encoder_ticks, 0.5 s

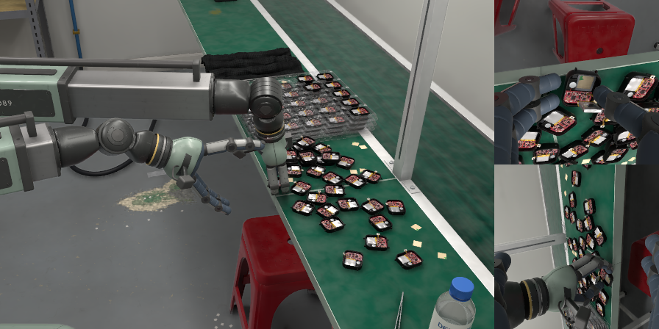R joints -27 88 25 -34 -29 -143, 663 70 133, 89 15 -44, -43 -9 -90, 126, tips 0 -75 146, 12 74 147, -12 74 147. L joints -1 90 242 -15 -83 -80, 744 217 22, 13 25 -96, -16 96 23, 32, tips 0 25 145, 12 -23 146, -12 -25 147. Torso joints 489. Camera 673 -797 742, 0 83 -56, 100 0 1
1740,3044,25,1664,1720,426,126,0,-75,146,12,74,147,-12,74,147,2033,3069,242,1876,1108,1143,32,0,25,145,12,-23,146,-12,-25,147,489

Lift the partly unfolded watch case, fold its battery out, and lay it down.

1740,3044,25,1664,1720,426,126,0,-75,146,12,74,147,-12,74,147,2083,3075,276,2007,1022,1104,52,0,34,145,12,-38,147,-12,-33,146,489
